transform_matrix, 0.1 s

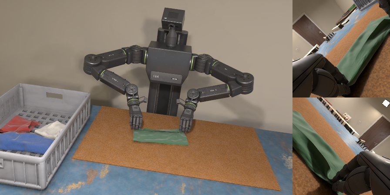R 530 -103 20, 26 11 -96, 89 37 28, 0, tips 13 32 106, 19 43 106, 2 41 106, -11 38 103, -24 40 92. L 483 124 19, 27 -6 -96, -94 20 -28, 0, tips 12 -31 106, 17 -42 106, 3 -40 106, -11 -38 102, -23 -39 92. Base. Camera 1864 26 807, -91 -7 -41, -12 99 10
right matrix: -0.381 0.887 0.260 0.530 0.924 0.367 0.105 -0.103 -0.002 0.281 -0.960 0.020; gripper: 0.000; thumb: 0.013 0.032 0.106; index: 0.019 0.043 0.106; middle: 0.002 0.041 0.106; ring: -0.011 0.038 0.103; little: -0.024 0.040 0.092
left matrix: -0.211 -0.938 0.274 0.483 -0.977 0.203 -0.057 0.124 -0.002 -0.280 -0.960 0.019; gripper: 0.000; thumb: 0.012 -0.031 0.106; index: 0.017 -0.042 0.106; middle: 0.003 -0.040 0.106; ring: -0.011 -0.038 0.102; little: -0.023 -0.039 0.092
base: 0.000 0.000 0.000

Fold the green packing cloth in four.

right matrix: -0.382 0.890 0.250 0.533 0.924 0.369 0.097 -0.102 -0.006 0.268 -0.963 0.025; thumb: 0.014 0.051 0.099; index: 0.016 0.032 0.102; middle: 0.003 0.035 0.103; little: -0.023 0.041 0.092
left matrix: -0.211 -0.942 0.260 0.487 -0.977 0.204 -0.057 0.125 0.001 -0.266 -0.964 0.025; thumb: 0.014 -0.051 0.098; index: 0.017 -0.030 0.101; middle: 0.004 -0.034 0.103; ring: -0.011 -0.039 0.102
